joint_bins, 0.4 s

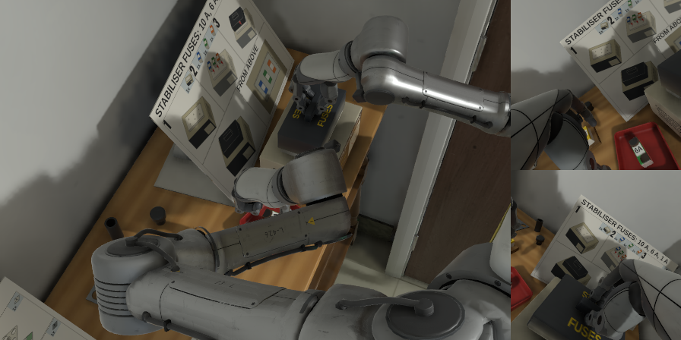R joints 14 23 -28 112 18 -74 18, 591 -164 983, 2 3 -100, 93 37 3, 7, tips 17 39 134, 25 62 136, 7 63 134, -11 63 131. L joints 60 30 -103 113 22 -92 132, 521 48 942, 1 -1 -100, -93 -36 0, 43, tips 12 -10 134, 16 -91 136, 7 -47 80, -11 -44 71. Torso joints 930. Camera 60 445 2019, 41 -35 -84, -70 -71 -5

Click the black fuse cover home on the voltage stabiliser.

127 126 125 124 122 131 129 0 128 128 128 128 128 128 128 128 128 128 128 128 128 128 128 128 128 128 128 105 128 128 128 128 128 128 128 128 128 128 128 128 128
